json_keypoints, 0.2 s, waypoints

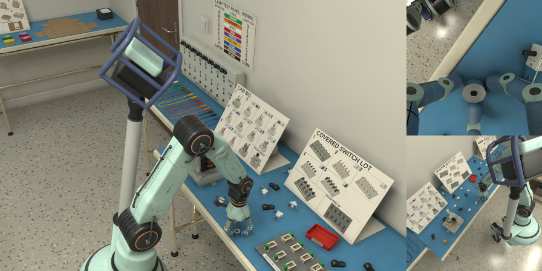R 324 163 18, -1 0 -100, 85 53 -1, 35, tips 0 -26 147, 22 13 146, -22 12 146. Base. Camera 88 -1042 1284, 7 83 -55, 100 -9 -1
{"arm": {"points": [325.4, 162.9, 137.5, 301.1, 148.2, 17.7, 347.5, 177.5, 17.3], "thumb": [0.0, -25.8, 146.7], "index": [21.7, 12.6, 146.1], "middle": [-22.3, 12.3, 146.1]}, "base": [0.0, 0.0, 0.000]}

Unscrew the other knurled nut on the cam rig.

{"arm": {"points": [323.9, 169.0, 167.5, 299.0, 155.1, 47.7, 346.7, 182.9, 47.3], "thumb": [0.0, -25.9, 146.7], "index": [21.9, 12.6, 146.1], "middle": [-21.5, 11.7, 146.0]}, "base": [-0.1, 0.0, 0.000]}
